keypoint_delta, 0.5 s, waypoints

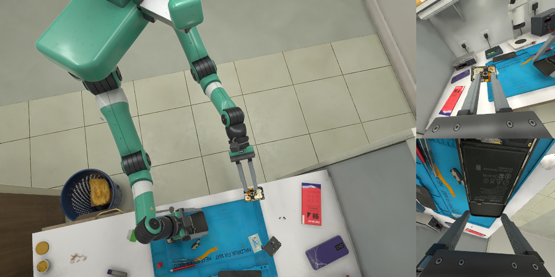R -30 961 -65, 62 79 4, -29 18 94, 74. L 139 858 54, 25 28 -93, -94 29 -16, 23. Base. Camera 1021, -1 97 25, 100 1 0

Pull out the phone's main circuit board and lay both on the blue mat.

R507530483476526526493494513 L552478509533484503490511502 B500500500
